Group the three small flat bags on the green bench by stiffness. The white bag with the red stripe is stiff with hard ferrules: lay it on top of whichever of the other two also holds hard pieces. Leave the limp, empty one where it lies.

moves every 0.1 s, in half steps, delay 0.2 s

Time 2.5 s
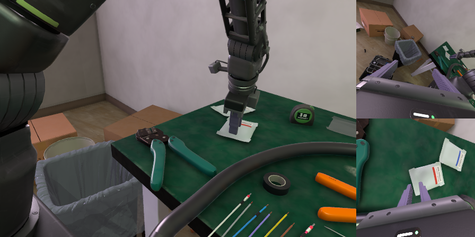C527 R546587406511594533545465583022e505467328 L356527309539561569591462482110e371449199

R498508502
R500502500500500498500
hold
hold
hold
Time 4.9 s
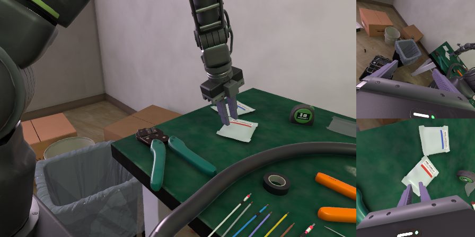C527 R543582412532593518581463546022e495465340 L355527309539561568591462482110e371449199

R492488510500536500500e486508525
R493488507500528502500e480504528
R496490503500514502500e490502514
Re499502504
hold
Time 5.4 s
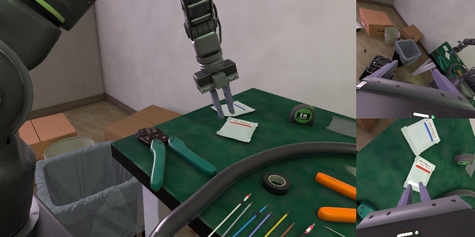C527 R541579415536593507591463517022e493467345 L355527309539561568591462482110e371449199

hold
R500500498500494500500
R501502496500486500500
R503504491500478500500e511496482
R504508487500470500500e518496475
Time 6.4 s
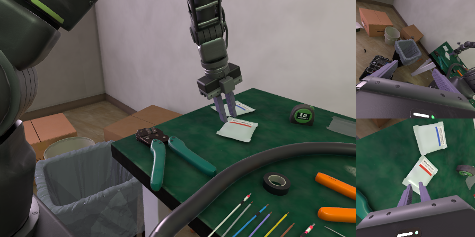C527 R543581412533593517583463542022e498466338 L355527309539561568591462482110e371449200

R504516485502464500500
R504518485502464500500
R504520485500464500500
R504520485500464500500
R504518487500466500500
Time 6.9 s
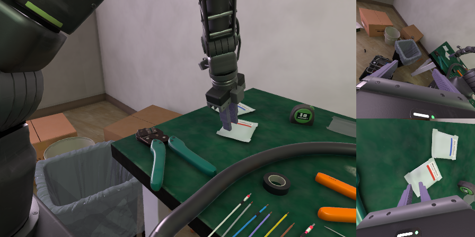C527 R544585409526593526565463566022e503467331 L356527309539561568591462482110e371449200

R503512491500476500500
R501506494500486500500
hold
R498500498500498500500
hold
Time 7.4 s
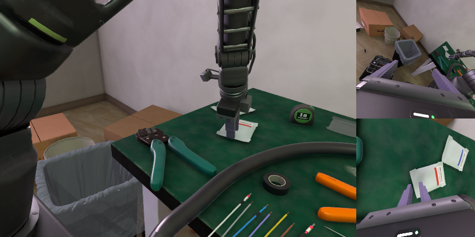C527 R545590406518593533543463582022e510471324 L356527309539561568591462482110e371449200

R500498498
R500498498
R500502498
R500506498502500500500
R500508498
R500508498
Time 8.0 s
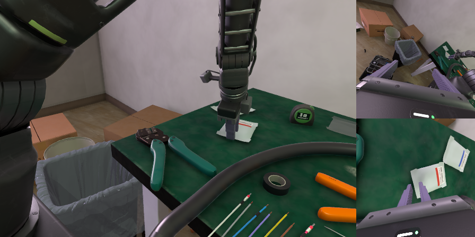C527 R545591406517593533542463583022e511472323 L356527309539561568591462482110e371449200

R498508498
R498508498
R498508498
R500508498
R500508500
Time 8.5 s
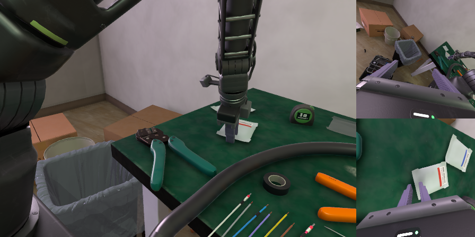C527 R545594405517593534542462582022e511473324 L356527309539561569591462482110e371449199

R500498500
hold
hold
hold
hold
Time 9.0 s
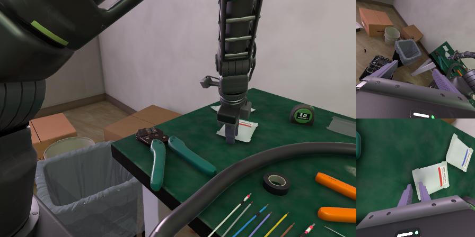C527 R545594405517593533542462583022e512473325 L356527309539561568591462482110e371449200

hold
R504498511
R510496523
R510492521
R506484513
R504478510
R505482507
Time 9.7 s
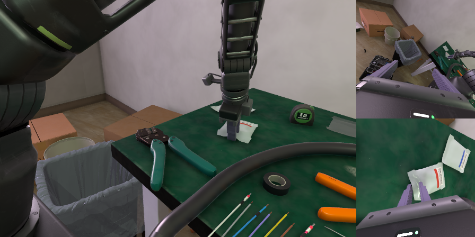C527 R547593409517593533542463583022e513475326 L356527309539561568591462482110e371449199

R503496504
R498508498
R497514494
R497514494500498500490
R497508496500498500490
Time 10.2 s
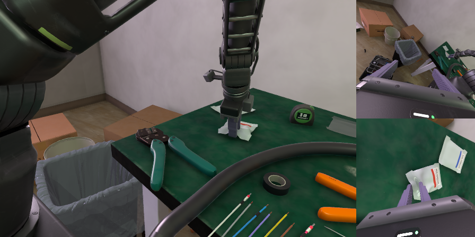C527 R547592410517593534542462582022e513476326 L356527309539561568591462482110e371449200

R498500498500500500490
hold
R500498500502500500491
R500498500502500500494
R500498498500500500494
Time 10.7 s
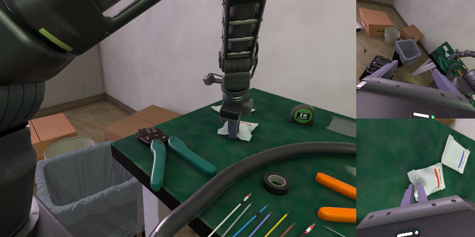C527 R547594410517593534542462583012e513476326 L356527309539561569591462482110e371449200

hold
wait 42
R498498500502500500500
R500488500510500496500
R502476500517500491500
R500466502520500488500
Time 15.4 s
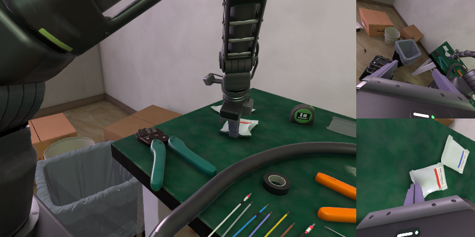C527 R547594410517592534542462582002e514476326 L356527309539561568591462482110e371449200

R501462504521502490500
R500474502513500494500
R498490500506500497500
R500498498
hold
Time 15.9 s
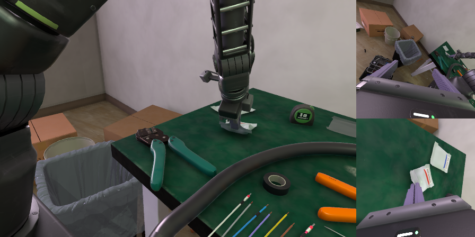C527 R548586411524584549538446575002e505467327 L355527309539561569591462482110e371449199

hold
hold
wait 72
R498516498489500506500
R495532497477498510500
R499532494477500510500
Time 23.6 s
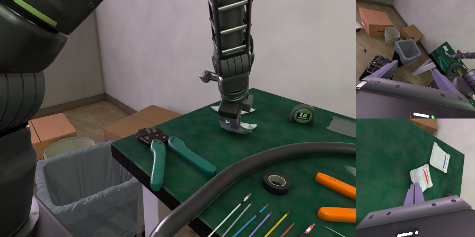C527 R548586411525584549538445574002e504466328 L356527309539561568591462482110e371449200

R497524496481500509513
R496512499489500506500
hold
hold
hold
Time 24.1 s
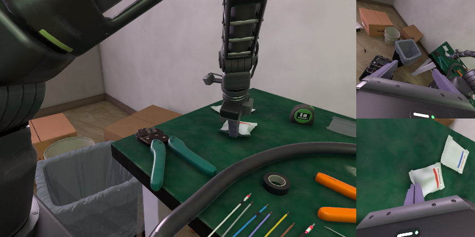C527 R547593410517593534542462583004e514477325 L356527309539561568591462482110e371449200

hold
R500498498500500500485
hold
hold
hold
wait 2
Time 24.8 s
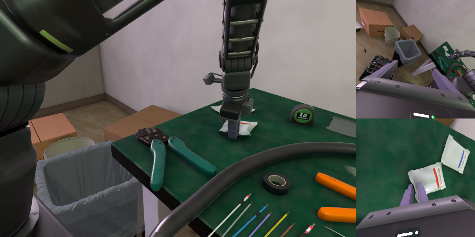C527 R547593410517593533542463583012e514477325 L356527309539561568591462482110e371449200

R500496500
R500488500509500494500
R500476500517500491500
R500464502522500488500
R501462504523500490500
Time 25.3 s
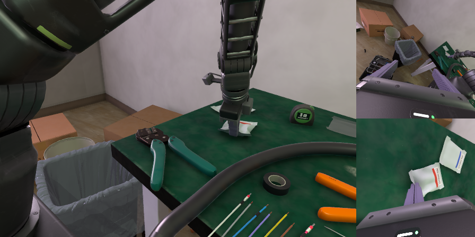C527 R547592410519591537541458581001e513475325 L356527309539561568591462482110e371449200

R499474504513498494500
R500490500
R500498500502500500500
hold
hold
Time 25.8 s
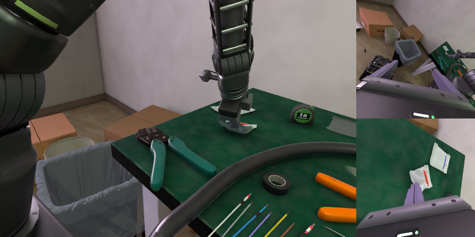C527 R548586411524584548537446575001e505467327 L356527309539561568591462482110e371449199

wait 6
R500488500504500497500
R501476504509500494500
R499458508519498491500
R504440511528500487500
R511430518530508485500
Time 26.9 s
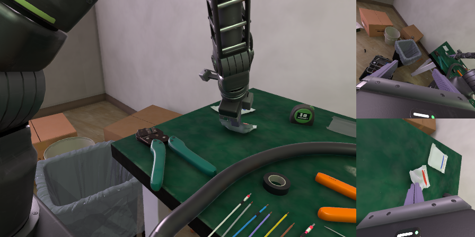C527 R548584411526582551536442573001e502464329 L356527309539561569591462482110e371449199

R521428527529516483500
R527432536526522483500
R530440546520526486500
R529454564514528489500
R528470578509526492500
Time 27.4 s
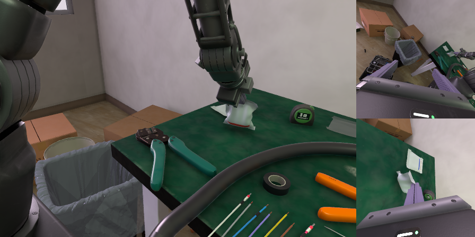C527 R551568417540563566532423554001e489457334 L355527309539561569591462482110e371449199

R525482585504524497500
R523490587500522500500
R523494587498520502500
R523496585498516502500e537566540
R524498579496514503500e543574535
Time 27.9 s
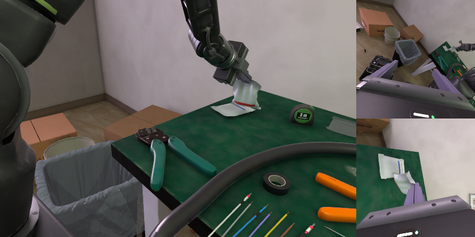C527 R560559440560554559539416538001e493465342 L355527309539561569591462482110e371449199

R524500569497514505500e539580536
R517506564497512507500e529586538
R509516553499510504500e518586535
R494528523500506502500e513556518
R481536495e516528499
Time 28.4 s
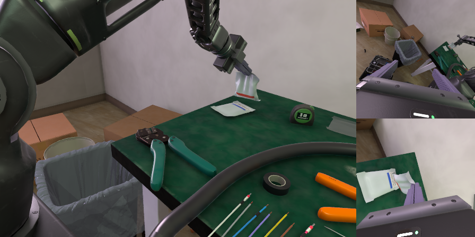C527 R566559461565559547548420535001e503486353 L356527309539561569591462482110e371449200

R472536478500502500500e520514486
R467536473e521512482
R461534472e515504483
R458536471500500502500e508496488
R461540472498500502500e503496493
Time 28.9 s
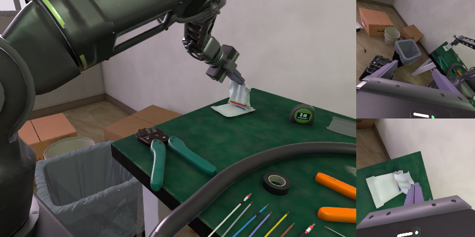C527 R560569461566561544550421535001e507495353 L355527309539561568591462482110e371449200

R465544474498500502500
R468546477499500504500
R472546480
R479544483498500502500
R486536488496500503500
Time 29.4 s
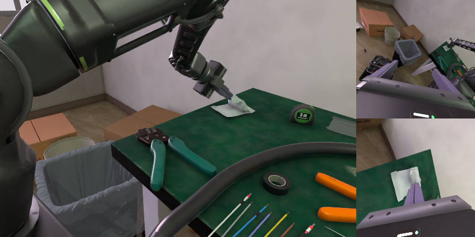C527 R550581454565562544552422535001e509495352 L355527309539561568591462482110e371449200

R490524492
R493514495
hold
hold
R500498498
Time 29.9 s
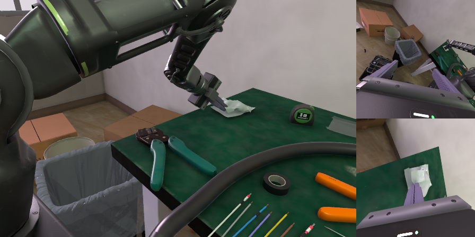C527 R546590452564564543553423536001e510499353 L355527309539561568591462482110e371449200

hold
R500498498500500500517
hold
hold
R495496497502498502500
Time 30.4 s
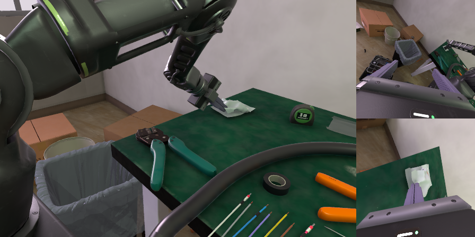C527 R546591451564564543553423537001e510499353 L355527309539561568591462482110e371449199

R493494493
R485490486500500500500
R472484480500500500532
R463474474500500500500
R460464470e488454490
